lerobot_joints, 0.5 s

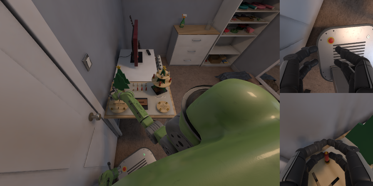R joints -4 -2 25 71 39 -48 71, 673 -83 867, 77 34 -53, 41 -91 0, 0, tips 18 -5 146, 18 8 146, -18 12 146, -18 -12 147. L joints -3 -31 25 38 18 -34 87, 155 174 480, 5 -8 -100, -11 -99 8, 39, tips 18 28 147, 18 -28 147, -18 -28 147, -18 28 147. Torso joints 737. Base. Head -31 53. Camera 95 -38 1576, 51 -31 -80, -52 -86 0
{"right_j1.pos": -4.0, "right_j2.pos": -2.4, "right_j3.pos": 25.3, "right_j4.pos": 71.5, "right_j5.pos": 38.7, "right_j6.pos": -47.6, "right_j7.pos": 71.2, "right_grip.pos": 0, "right_thumb_x.pos": 18.4, "right_thumb_y.pos": -4.6, "right_thumb_z.pos": 146.1, "right_index_x.pos": 18.4, "right_index_y.pos": 8.3, "right_index_z.pos": 145.9, "right_middle_x.pos": -18.4, "right_middle_y.pos": 11.9, "right_middle_z.pos": 146.4, "right_ring_x.pos": -18.4, "right_ring_y.pos": -12.3, "right_ring_z.pos": 146.7, "left_j1.pos": -3.1, "left_j2.pos": -31.3, "left_j3.pos": 25.4, "left_j4.pos": 37.8, "left_j5.pos": 18.0, "left_j6.pos": -34.0, "left_j7.pos": 87.4, "left_grip.pos": 31, "left_thumb_x.pos": 18.4, "left_thumb_y.pos": 27.6, "left_thumb_z.pos": 146.9, "left_index_x.pos": 18.4, "left_index_y.pos": -27.9, "left_index_z.pos": 146.9, "left_middle_x.pos": -18.4, "left_middle_y.pos": -27.9, "left_middle_z.pos": 146.9, "left_ring_x.pos": -18.4, "left_ring_y.pos": 27.9, "left_ring_z.pos": 146.9, "t1.pos": 737.1, "forward.pos": 0.0, "left.pos": 0.0, "turn_left.pos": 0.0, "pan.pos": -31.2, "tilt.pos": 53.0}

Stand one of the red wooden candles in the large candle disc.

{"right_j1.pos": -3.7, "right_j2.pos": -2.0, "right_j3.pos": 24.1, "right_j4.pos": 70.5, "right_j5.pos": 39.5, "right_j6.pos": -46.1, "right_j7.pos": 69.2, "right_grip.pos": 0, "right_thumb_x.pos": 18.4, "right_thumb_y.pos": -1.7, "right_thumb_z.pos": 144.7, "right_index_x.pos": 18.4, "right_index_y.pos": 4.8, "right_index_z.pos": 144.5, "right_middle_x.pos": -18.4, "right_middle_y.pos": 6.9, "right_middle_z.pos": 144.4, "right_ring_x.pos": -18.4, "right_ring_y.pos": -6.7, "right_ring_z.pos": 144.4, "left_j1.pos": -3.1, "left_j2.pos": -31.3, "left_j3.pos": 25.4, "left_j4.pos": 37.8, "left_j5.pos": 18.0, "left_j6.pos": -34.0, "left_j7.pos": 87.4, "left_grip.pos": 31, "left_thumb_x.pos": 18.4, "left_thumb_y.pos": 27.6, "left_thumb_z.pos": 146.9, "left_index_x.pos": 18.4, "left_index_y.pos": -28.1, "left_index_z.pos": 147.1, "left_middle_x.pos": -18.4, "left_middle_y.pos": -28.1, "left_middle_z.pos": 147.1, "left_ring_x.pos": -18.4, "left_ring_y.pos": 28.1, "left_ring_z.pos": 147.1, "t1.pos": 737.1, "forward.pos": 0.0, "left.pos": -0.1, "turn_left.pos": 0.0, "pan.pos": -31.0, "tilt.pos": 53.1}
